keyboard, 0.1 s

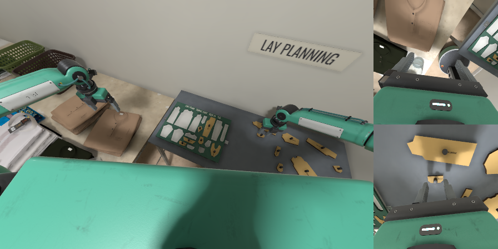R 487 698 360, 0 100 0, 97 0 -22, 40. L -406 495 392, 0 100 0, 100 0 -7, 110. Base. Camera 745, 0 86 52, 100 0 0

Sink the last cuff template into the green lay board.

R> f6
